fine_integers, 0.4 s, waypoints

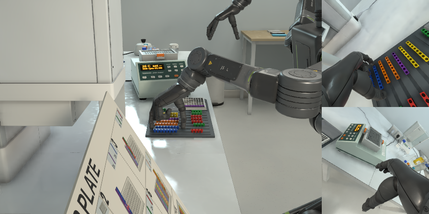R 344 -343 1060, 0 0 -100, 100 0 0, 96, tips 15 -12 123, 21 106 124, 4 106 125, -13 107 122, -28 104 102. L 571 228 874, 0 -1 -100, -100 1 0, 55, tips 15 1 124, 15 -94 125, 6 -44 74, -10 -41 66, -21 -39 60. Base. Camera 538 1297 1280, 5 -95 -31, -100 -4 -1
34376,-34270,105957,-22208,-22200,-4,9600,1497,-1203,12307,2110,10564,12424,396,10632,12533,-1253,10668,12163,-2814,10435,10223,57061,22797,87370,22078,-22274,61,5486,1450,77,12417,1464,-9448,12520,627,-4368,7380,-952,-4064,6617,-2108,-3948,5968,0,0,0

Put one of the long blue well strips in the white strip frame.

34369,-34240,105971,-22201,-22197,-21,9600,1492,-1200,12307,2112,10562,12425,393,10631,12533,-1256,10666,12164,-2816,10434,10224,57088,22781,87339,22090,-22270,94,4601,1445,-505,12414,1464,-8849,12520,628,-4369,7391,-956,-4039,6542,-2088,-3958,5968,0,1,-3
